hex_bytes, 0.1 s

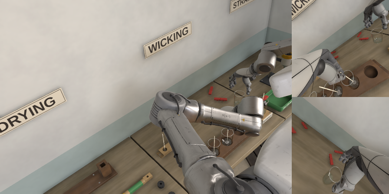R 370 924 1088, 0 100 0, -62 0 78, 79, tips 11 3 134, 25 98 136, 7 98 135, -11 100 131. L 244 907 820, 0 100 4, 62 3 -79, 0, tips 17 -41 135, 18 -56 136, 7 -47 78, -11 -43 69. Base. Camera 1040, -9 64 76, 99 14 0

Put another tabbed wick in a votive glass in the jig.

8008008008008008003CB8008008008008008008008008008008008007FC805805800800800FFF800800800800800800800800800800800800800800800
